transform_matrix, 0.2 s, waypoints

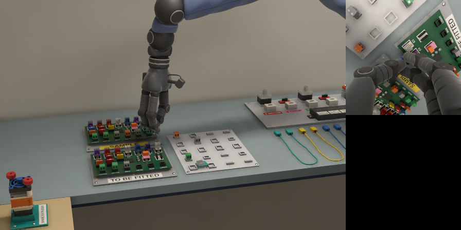R 874 -74 79, 0 15 -99, -1 99 15, 0, tips 0 -6 174, 15 9 177, -15 2 175. Base. Camera 5 1235 774, 48 -78 -39, -85 -52 -1
matrix: -1.000 -0.009 0.003 0.874 -0.008 0.988 0.155 -0.074 -0.005 0.155 -0.988 0.079; gripper: 0.000; thumb: 0.000 -0.006 0.174; index: 0.015 0.009 0.177; middle: -0.015 0.002 0.175
base: 0.000 0.000 0.000

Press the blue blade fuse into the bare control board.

matrix: -1.000 0.020 -0.004 0.902 0.018 0.985 0.173 -0.018 0.008 0.173 -0.985 0.079; thumb: 0.000 0.019 0.158; index: 0.015 -0.016 0.164; middle: -0.015 -0.015 0.165
